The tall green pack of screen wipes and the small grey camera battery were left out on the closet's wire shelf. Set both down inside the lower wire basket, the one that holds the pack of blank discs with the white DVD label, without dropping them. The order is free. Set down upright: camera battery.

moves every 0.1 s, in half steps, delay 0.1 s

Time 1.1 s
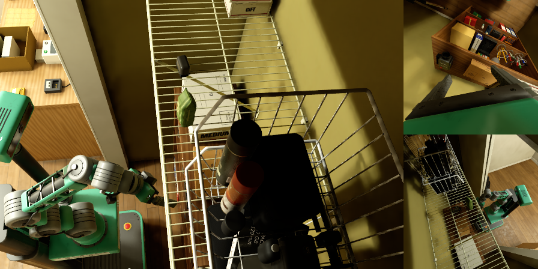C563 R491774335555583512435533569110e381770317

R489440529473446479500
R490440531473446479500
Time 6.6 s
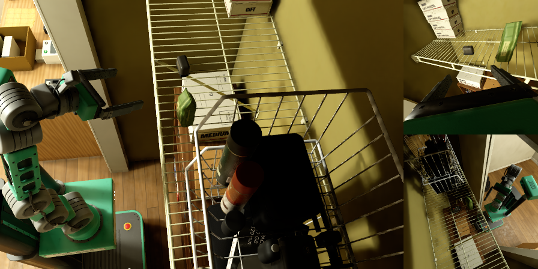C563 R468680374569548555563500422110e397735317

R559510548508498490500
R569510555511498486500
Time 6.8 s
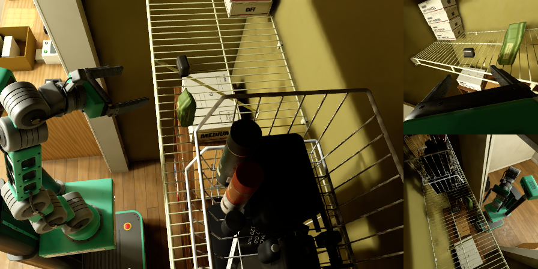C563 R473681377569546556563500422103e397735316

R571510556511500486500
R569510555511500486500
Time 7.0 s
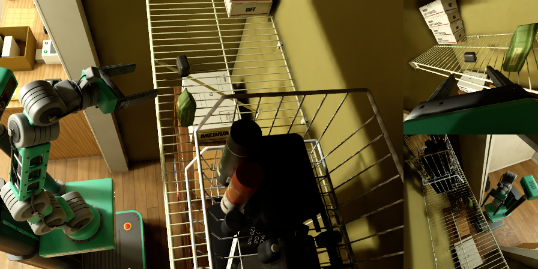C563 R479682383571540558563500423085e396736315

R563508553509500487500
R548504538508500490500
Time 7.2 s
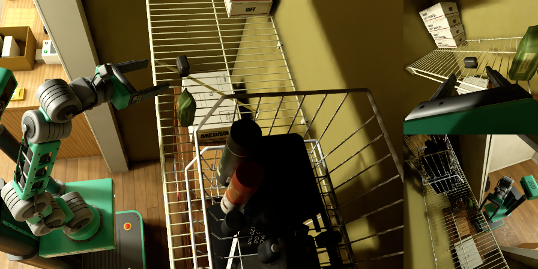C563 R487683389573535559563500422084e397736316

R532504523
R516502510503500497500
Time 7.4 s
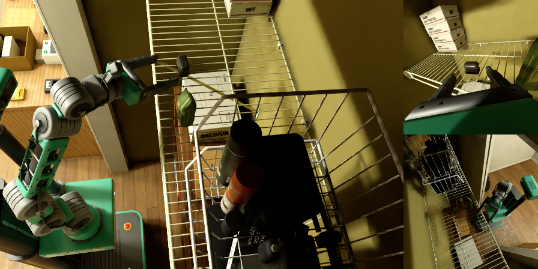C563 R492684393574531560563500422084e398736317

hold
hold
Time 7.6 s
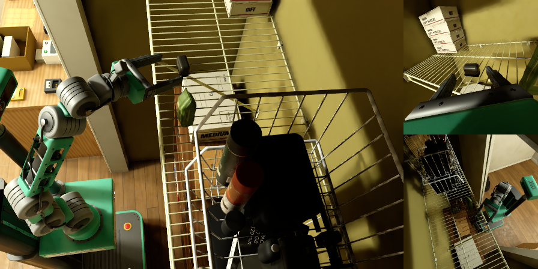C563 R494684395574530560563500422084e398736317

hold
hold
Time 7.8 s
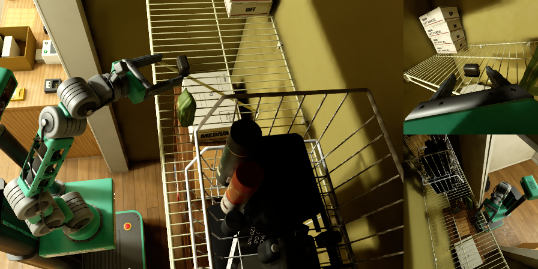C563 R494684395574529560563500422084e398736317

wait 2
R510502507502500499500
R519508513503500497500
R530514522502502495500
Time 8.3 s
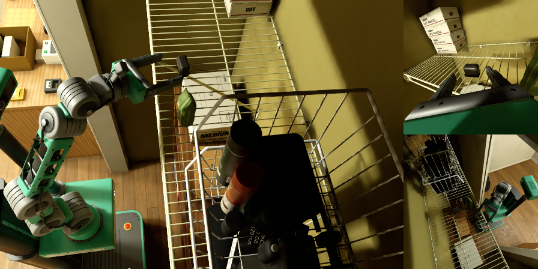C563 R495684395575529560563500422084e398736317

R533514525504502494500
R534512526
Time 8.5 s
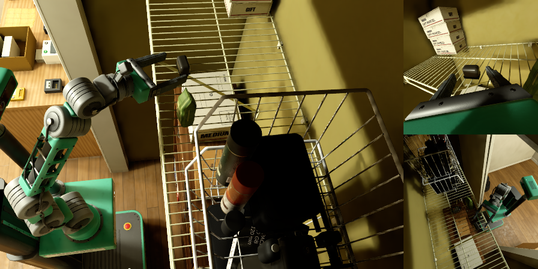C563 R498685397575527560562499422084e399737317

R531508521504500498460
R524508520502500499460
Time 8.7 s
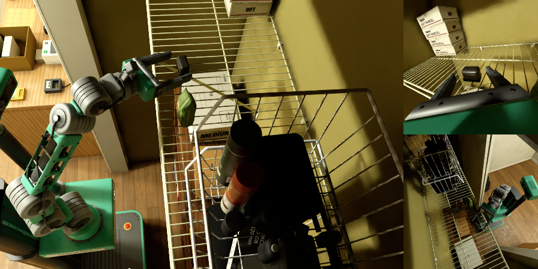C563 R501687400576525560562499422084e400737318

R517506514501500497460
R510502508
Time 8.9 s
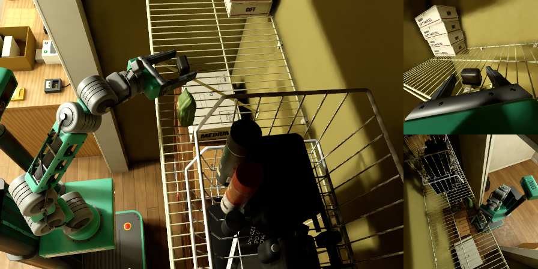C563 R504688402576524560562500422084e401736319

R503500503502500499460
R500500500500500500460
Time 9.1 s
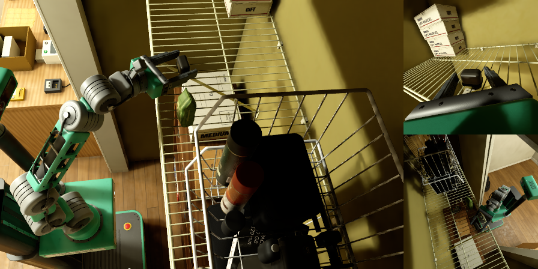C563 R505688403576524560562499422069e402737320

R500500500500500500460
R500500500500500500490
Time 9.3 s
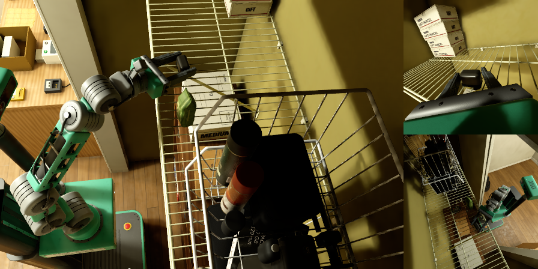C563 R505688403576523560562500422059e402737320

R500500500500500500490
R500500500500500500490
hold
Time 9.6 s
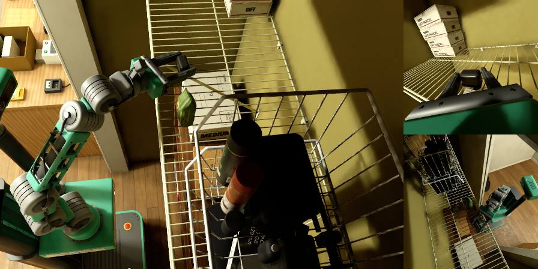C563 R505688403576523560562500422059e402737320

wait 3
R492486493
R481474482498498501500
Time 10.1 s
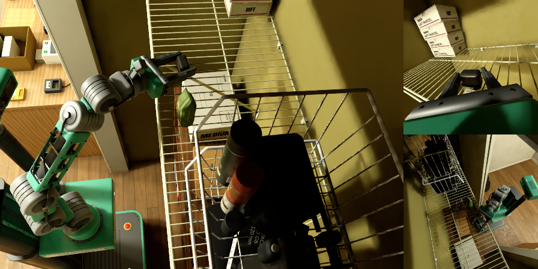C563 R505688403576523560562500422059e402737320

R467466460497500503500
R456468437495504509500
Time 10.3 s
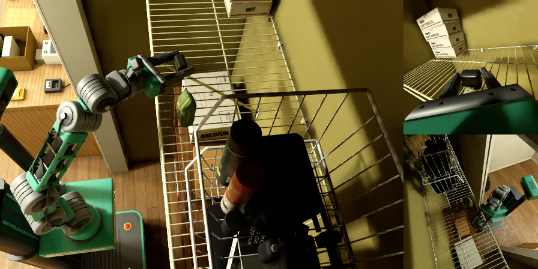C563 R503685401576524561563499422059e402736320

R449468420493508510500
R446468410493510510500
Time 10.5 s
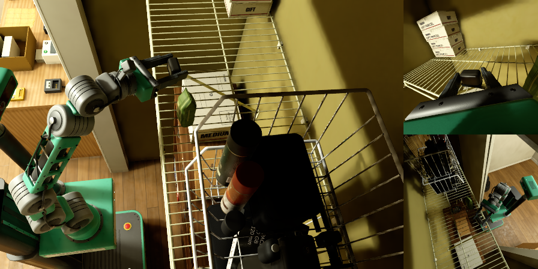C563 R498681394576528559561500421059e400736319

R450470404493514510500
R457472399493516510500
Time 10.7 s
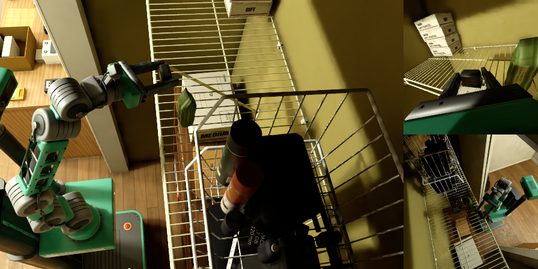C563 R492678385578531555558500418059e399735319

R469474393494522507500
R479476391498526505500
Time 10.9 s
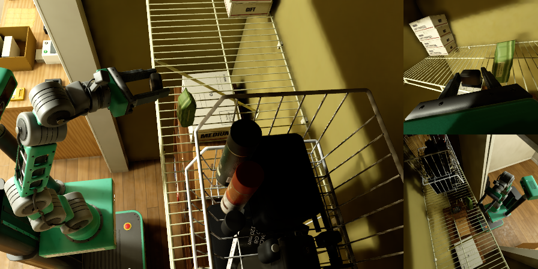C563 R488675374580535550553500415059e398735318

R492478385499532503500
R502480383498536501500
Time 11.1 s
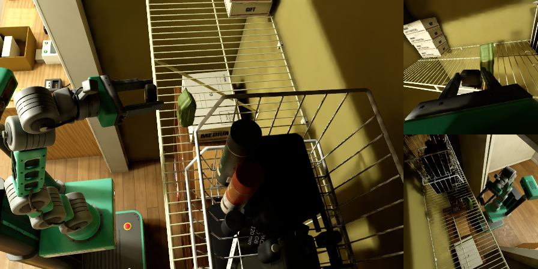C563 R486673363584536542545500410059e397735319

R511484383498540501500
R518486389500540500500
